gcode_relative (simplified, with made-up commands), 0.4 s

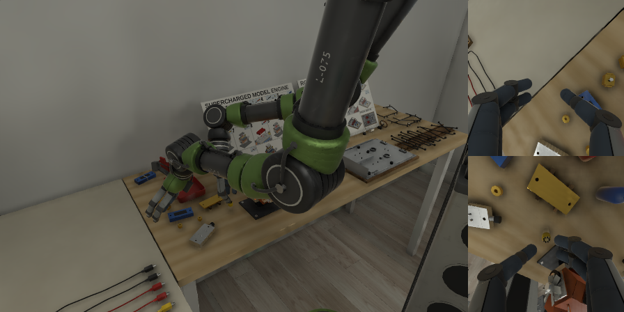R 464 12 845, -15 -9 -98, 42 -91 1, 26, tips 0 -22 145, 12 20 146, -12 21 146. L 567 203 855, 33 45 -83, 36 -87 -33, 42, tips 0 30 145, 12 -29 146, -12 -29 147. Base. Camera -36 601 1421, 55 -68 -50, -79 -61 -3

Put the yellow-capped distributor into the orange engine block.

T1 G91 G1 X-0.1 Y0.0 Z-0.3 A0.2 B0.1 C0.1 S25.8
T2 G91 G1 X-2.3 Y2.3 Z-9.7 A-16.9 B7.9 C21.9 S41.9
